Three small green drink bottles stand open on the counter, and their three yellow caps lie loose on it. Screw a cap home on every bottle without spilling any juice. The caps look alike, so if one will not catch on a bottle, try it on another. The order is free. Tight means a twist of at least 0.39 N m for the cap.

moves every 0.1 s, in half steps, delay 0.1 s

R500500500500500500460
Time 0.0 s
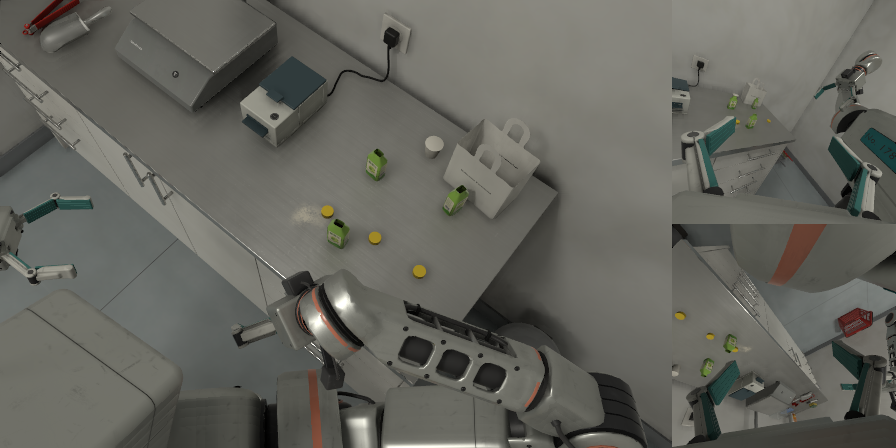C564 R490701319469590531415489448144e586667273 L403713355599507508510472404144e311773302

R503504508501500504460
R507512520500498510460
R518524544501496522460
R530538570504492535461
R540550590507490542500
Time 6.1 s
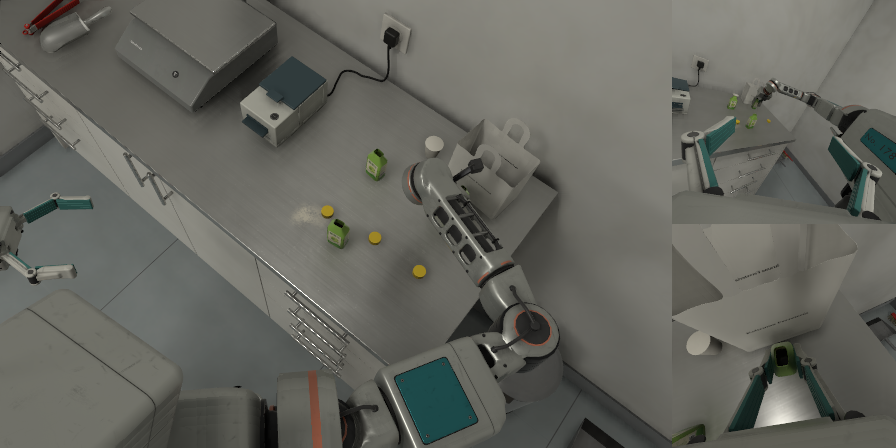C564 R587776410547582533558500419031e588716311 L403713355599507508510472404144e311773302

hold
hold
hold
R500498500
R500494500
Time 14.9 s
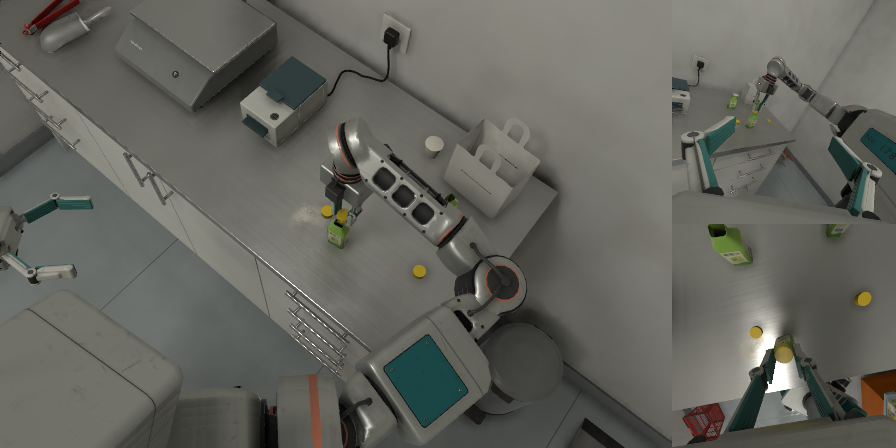C564 R517759390500600501574501433030e575711330 L402713355599507508510472404144e311773302

R489504488
R490504487
R493506490
R495510494
R498512497
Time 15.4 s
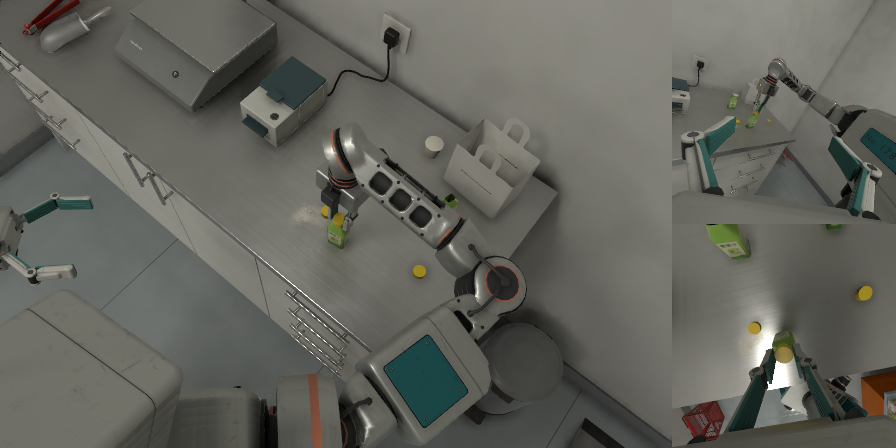C564 R515760388500600500574501433030e575711330 L402713355599507508510472404144e311773302

R499514498
R500514500
R500514500
R498514501
R498516501
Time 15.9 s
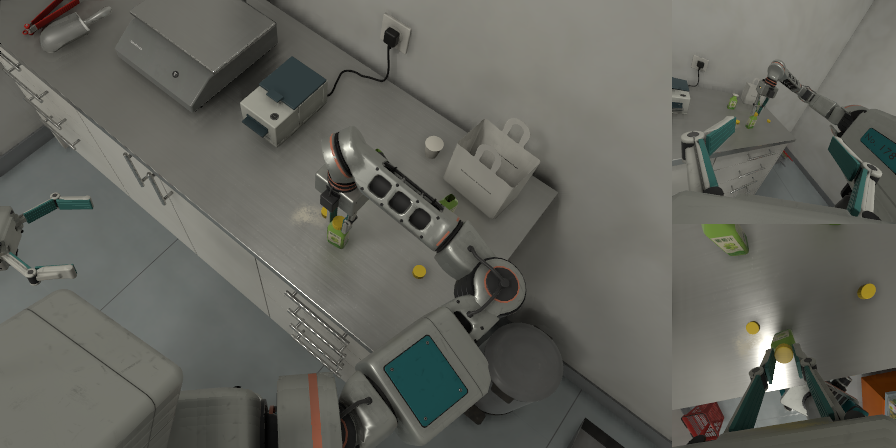C564 R515763388500600500574501433030e575713330 L403713355599507508510472404144e311773302

hold
R500508500
R500500500
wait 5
R500494500
R501484502
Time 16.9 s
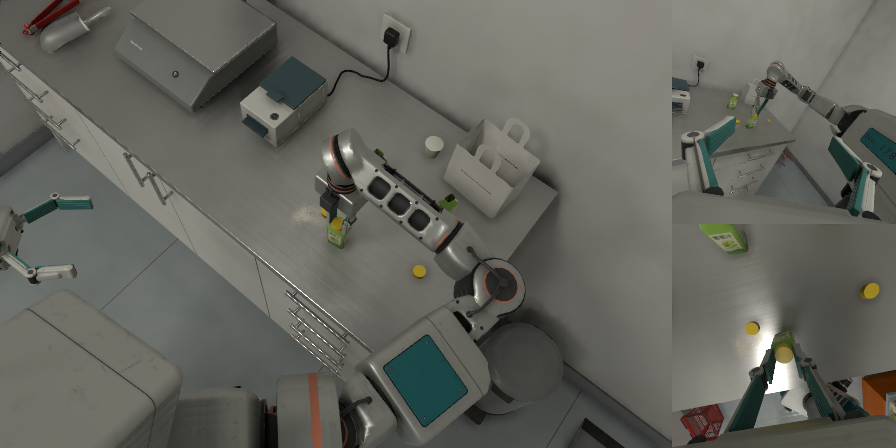C564 R515764388500600500574501433030e575713330 L402713355599507508510472404144e311773302

R502468503500502500500
R507456510500504500500
R518450531500508500500
R532454556500514500500
R548468584499520498500
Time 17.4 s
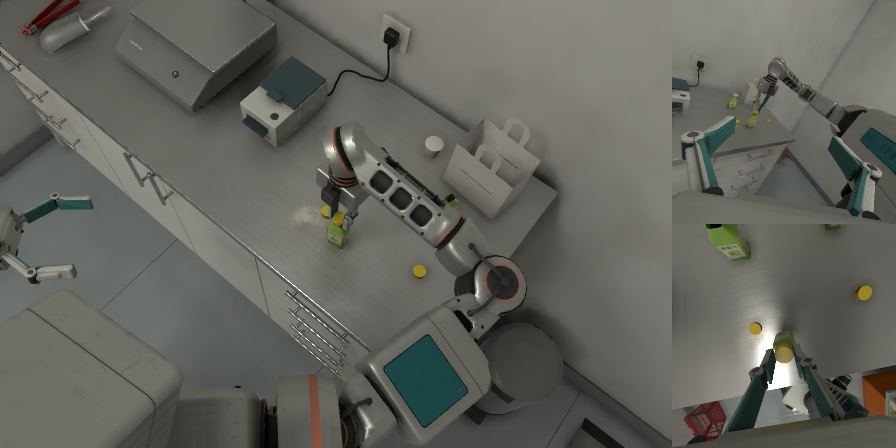C564 R517756392499600500572501430030e574709331 L402713355599507508510472404144e311773302

R561484604499524498500
R568494617502526499500
R572500623502528499500
R574504625503528498500
R572508623503528498500
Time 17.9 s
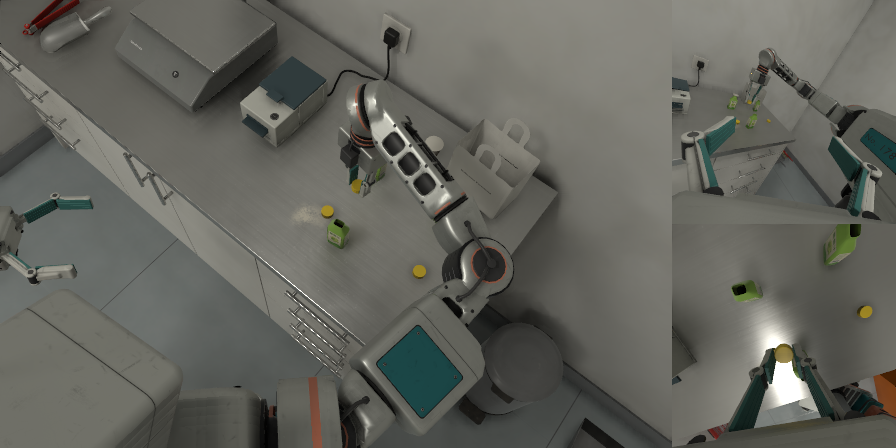C564 R529754411499600499560500420030e566705340 L403713355599507508510472404144e311773302

R570514620503528498500
R567522612503526498500
R554524592503522498500
R540522567502516496500
R523514540
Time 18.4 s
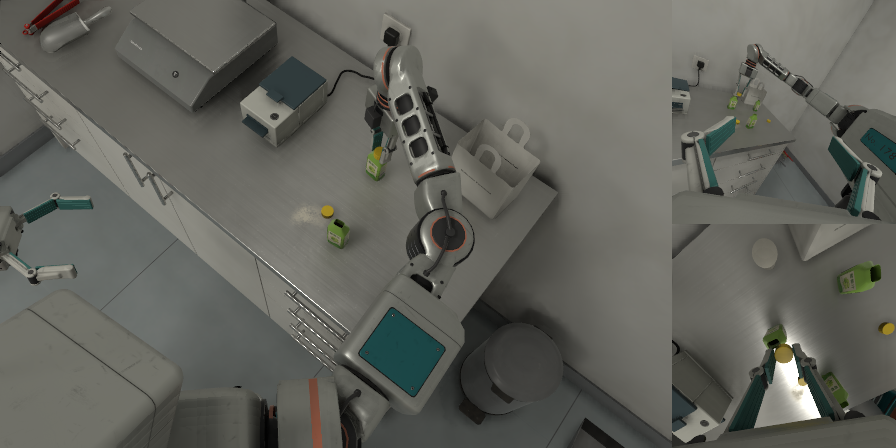C564 R542758434499600499544500410030e549704351 L403713355599507508510472404144e311773302

R513508520
hold
hold
hold
hold
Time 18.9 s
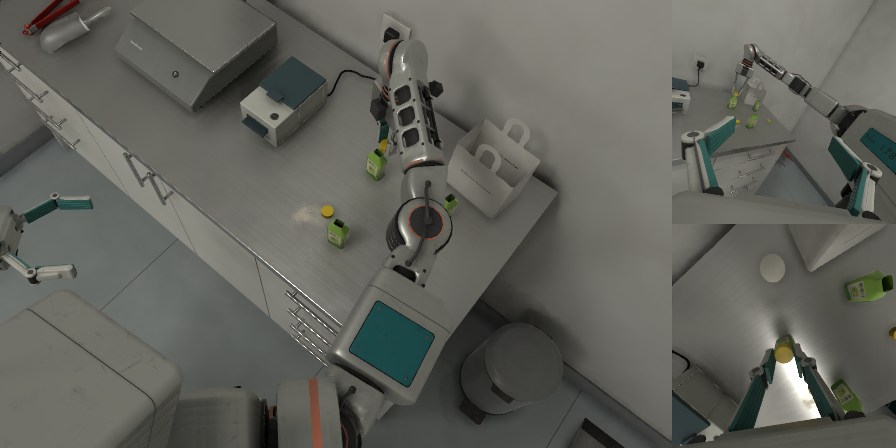C564 R544759436500600500543500410030e545704353 L402713355599507508510472404144e311773302

hold
R496502498
R492502496
R488504494
R487504492
R485504494
R485504494
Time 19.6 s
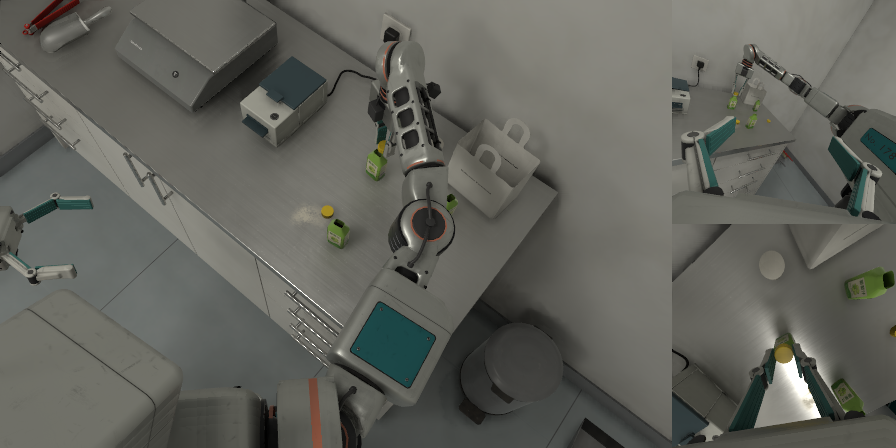C564 R542760435501600500543500410030e547704352 L403713355599507508510472404144e311773302

R485504494
R488506494
R492508496
R496512498
R497514500501500502500e506514498
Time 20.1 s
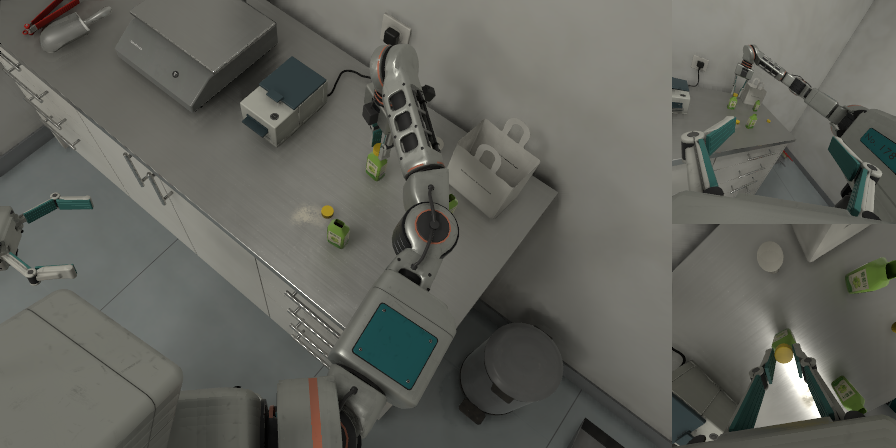C564 R539761434500600500543499410030e548705352 L403713355599507508510472404144e311773302

R500514500e504520499
R500514500e504516499
R500516500
R500516500
R500512500
